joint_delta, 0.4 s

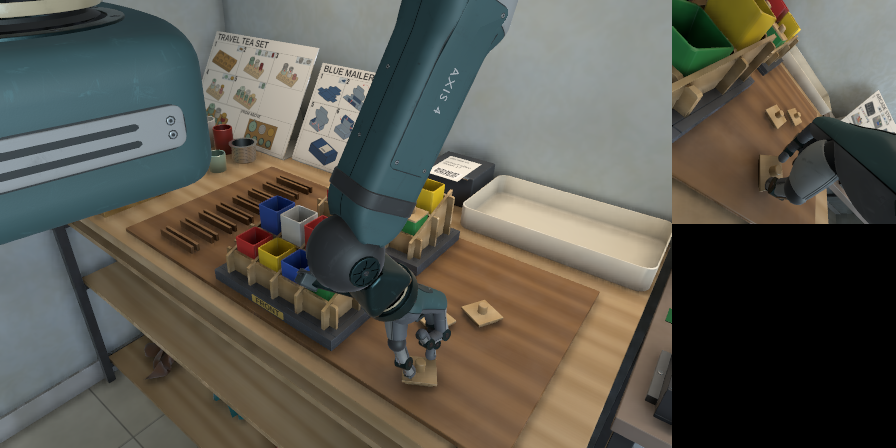R joints 13 82 124 -64 -18, 392 -75 37, 0 -19 -98, 100 1 0, 15, tips 15 26 124, 15 68 125, 6 44 74. Torso joints 834. Base. Camera 19 -326 498, 57 64 -51, 75 -67 0

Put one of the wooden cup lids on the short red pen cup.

R500500500500500492t500505500i500493500m500500500
